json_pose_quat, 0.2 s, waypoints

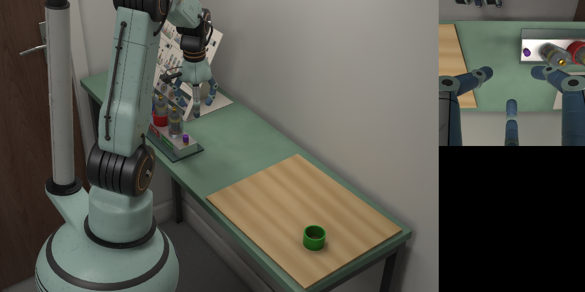R 315 234 1039, -1 0 -100, 49 87 0, 62, tips 0 -39 147, 34 19 147, -34 19 147. Base. Camera -465 -1045 1991, 45 67 -59, 83 -56 -1
{"arm": {"position": [0.315, 0.234, 1.039], "rotation": [0.003, -0.254, -0.967, -0.001], "gripper": 0.062, "thumb": [0.000, -0.039, 0.147], "index": [0.034, 0.019, 0.147], "middle": [-0.034, 0.019, 0.147]}, "base": [0.000, 0.000, 0.000]}

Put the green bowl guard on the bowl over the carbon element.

{"arm": {"position": [0.321, 0.179, 1.039], "rotation": [0.001, -0.259, -0.966, 0.000], "thumb": [0.000, -0.038, 0.147], "middle": [-0.033, 0.019, 0.146]}}
